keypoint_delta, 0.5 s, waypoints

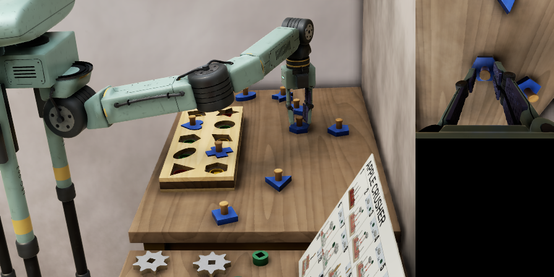R 202 708 1693, 0 100 0, 99 0 15, 32. Base. Camera 751, -3 41 91, 100 8 0

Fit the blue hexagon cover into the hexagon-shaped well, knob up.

R500504500531501505469501495 B500500500
